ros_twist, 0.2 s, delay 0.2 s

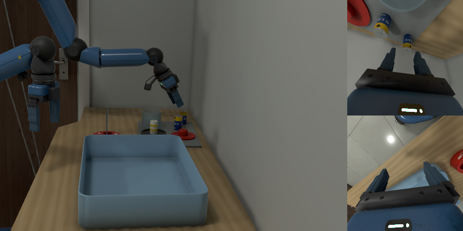R 401 -226 159, 0 0 -100, 0 100 0, 94. L 611 433 110, 39 31 -87, -63 78 0, 50. Base. Camera 1175 -1358 561, -30 92 -26, 95 32 5

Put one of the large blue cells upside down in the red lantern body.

right_twist: {linear: {x: 0.000, y: 0.000, z: 0.000}, angular: {x: 0.00, y: 0.00, z: 0.00}}
right_gripper: {position: 0.094}
left_twist: {linear: {x: 0.026, y: 0.046, z: -0.067}, angular: {x: 0.00, y: 0.00, z: 0.00}}
left_gripper: {position: 0.050}
cmd_vel: {linear: {x: 0.000, y: 0.000}, angular: {z: 0.00}}
